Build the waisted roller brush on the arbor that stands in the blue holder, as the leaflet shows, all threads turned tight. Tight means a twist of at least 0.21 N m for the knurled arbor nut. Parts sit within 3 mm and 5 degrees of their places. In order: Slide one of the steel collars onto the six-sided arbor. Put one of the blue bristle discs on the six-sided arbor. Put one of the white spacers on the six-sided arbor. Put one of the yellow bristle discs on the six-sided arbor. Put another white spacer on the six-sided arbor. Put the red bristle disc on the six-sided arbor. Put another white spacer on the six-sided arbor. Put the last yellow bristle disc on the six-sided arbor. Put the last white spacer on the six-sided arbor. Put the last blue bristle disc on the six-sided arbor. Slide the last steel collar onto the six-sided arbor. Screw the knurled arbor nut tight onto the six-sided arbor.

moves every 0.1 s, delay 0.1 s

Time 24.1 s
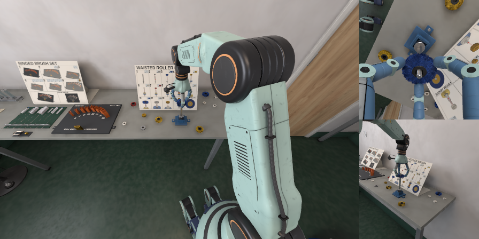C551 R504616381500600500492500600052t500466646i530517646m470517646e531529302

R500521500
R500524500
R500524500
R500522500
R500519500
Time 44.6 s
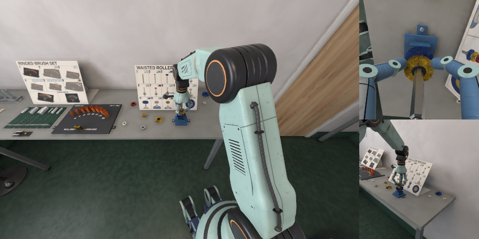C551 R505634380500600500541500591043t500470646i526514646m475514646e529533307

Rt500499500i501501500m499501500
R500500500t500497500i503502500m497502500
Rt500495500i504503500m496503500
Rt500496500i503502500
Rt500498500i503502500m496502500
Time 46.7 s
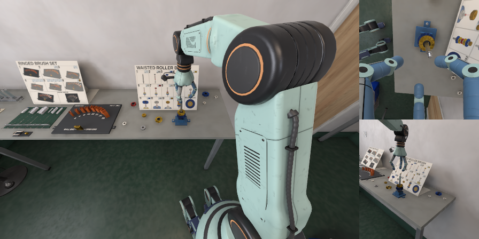C551 R507601373500600500541500591057t500464646i531518646m469518646e534522293

R503499490
R501500497
hold
hold
hold
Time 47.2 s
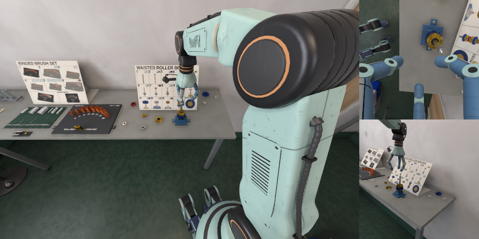C551 R508601369500600500541500591057t500464646i531518646m469518646e536519288

B507503497
B519508492
B531513487
B542517483
B551520479
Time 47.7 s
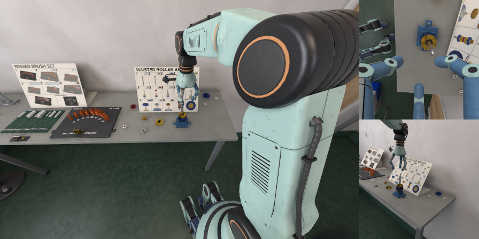C551 R508600369500600500541500591057t500464646i531518646m469518646e535519289

B556522476
B556523476
B553522478
B548519480
B538515484
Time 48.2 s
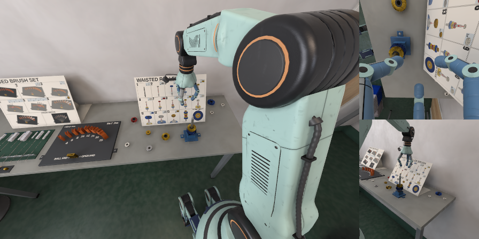C551 R509601369500600500541500591057t500464646i531518646m469518646e536519289

B527511488
B516507493
hold
hold
hold
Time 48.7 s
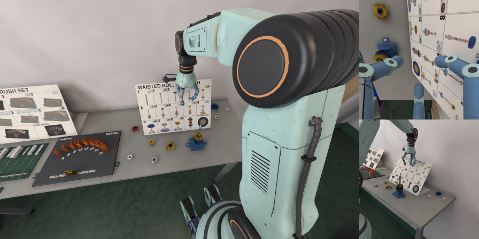C551 R509601369500600500541500591057t500464646i531518646m469518646e536519288

hold
hold
hold
hold
R492503494t500504500i497498500m504498500
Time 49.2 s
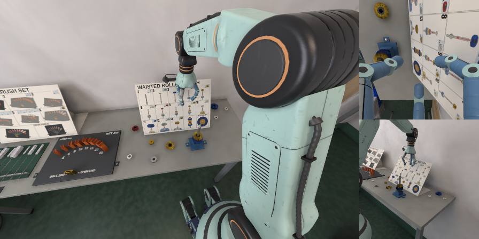C551 R508601369500600500541500591057t500464646i531518646m469518646e536519289

R484506489501499501500i496498500
R476508483504499502500
R471510479507499503500t500504500i496498500m504498500
R467512475511498505500
R464514473513497508500t500504500i497498500m503498500
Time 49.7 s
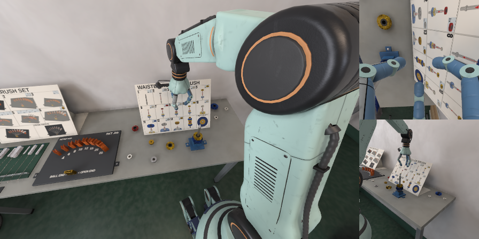C551 R499604362498600505540496592048t500468646i528516646m473516646e535517283

R464513473514497510500t500501500i497498500m503498500
R465513474514497511500t500505499i493496498m507496498
R464514473513497512500t500501500i498499500m502499500
R463515473511496511500t500505499i494497498m506497498
R462514473507496509500t500499501i503502501m497502501
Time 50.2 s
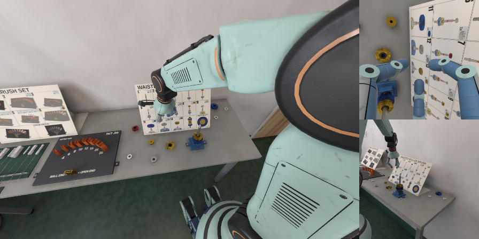C551 R478611349480593530537479590035t500473646i521512645m479512645e538511270

R460515472503496507500
R459516472498496503500t500497501
R459516473493496498500i502501501m498501501
R460516475490496494500
R461518476488496491500
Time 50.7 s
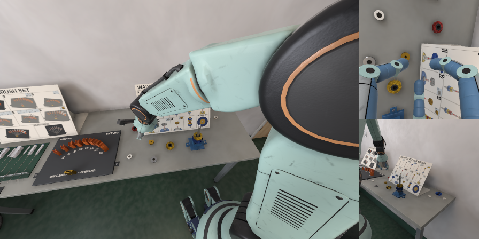C551 R456619334472591530533480592039t500472646i524514646m476514646e531513272

R464521478487497489500
R467523480488497488500
R470529481489497488500
R474534484491498489500
R482535489493498491500
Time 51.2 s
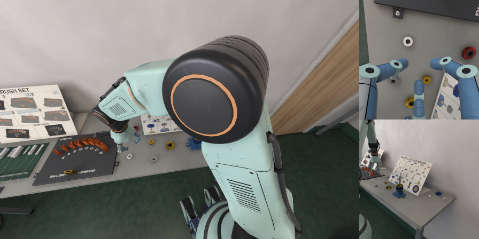C551 R438632322490599508524495597040t500472647i524514647m476514647e509525282

R490534493496499494500
R496527497498499498500
R499520499
R500511501
R500504500500500500500
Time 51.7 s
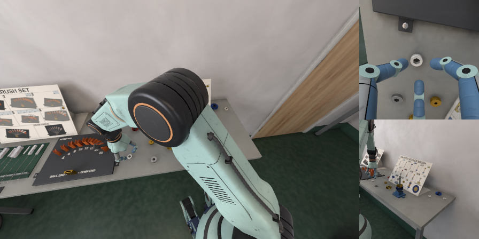C551 R432648318500600500522500598040t500472647i524514647m476514647e497536287

hold
hold
R500504499
R501508497
R501511497
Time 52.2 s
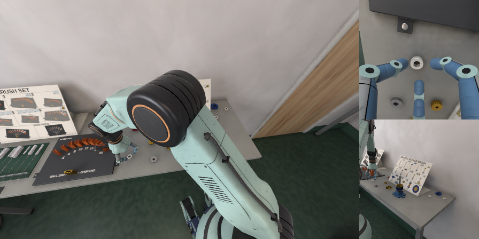C551 R432650318500600500522500598040t500472647i524514647m476514647e496537287

R501512498
R500511499
R500508499
R500504500
hold
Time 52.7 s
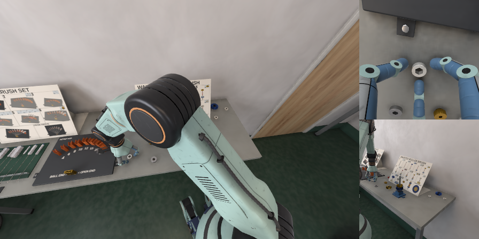C551 R433655317500600500522500598040t500472647i524514646m476514647e494539288

Rt500506500i495497500m505497500
Rt500512500i490494500m510494500
Rt500512500i490494500m511494500
Rt500502499i498499499m503498499
Rt500504498i494497497m506496497
Rt500506497i491495496m508495496
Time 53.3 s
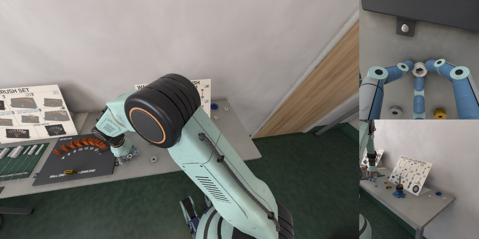C551 R433655317500600500522500598022t500482647i517510647m483510647e494539288

Ri492495497m508495496
Ri493496497
hold
Rm508497497
hold
